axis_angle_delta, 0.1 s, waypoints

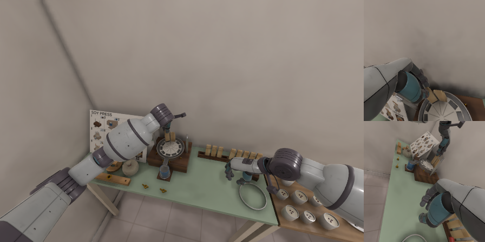R 506 -213 132, 0 0 -100, 62 79 0, 19, tips 21 38 153, 34 78 155, 9 77 155. L 742 167 206, 13 -5 -99, -88 -48 -9, 2, tips 22 -46 153, 33 -70 154, 10 -68 155. Base. Head 6 38. Camera 157 9 744, 78 8 -62, 11 -99 0

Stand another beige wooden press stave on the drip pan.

right position: 0.0 0.0 0.0; rotation: 0.08 0.13 0.99 0.6; gripper: 1.9; thumb: 0.0 0.0 0.0; index: 0.1 0.1 0.1
left position: 0.0 0.0 -0.7; rotation: -0.67 -0.72 -0.19 0.8; gripper: 0.0; thumb: 0.2 -1.9 -0.7; index: -0.2 1.0 -0.4; middle: -0.2 1.1 -0.5
base: 0.0 0.0 0.0
head: -0.5 0.1
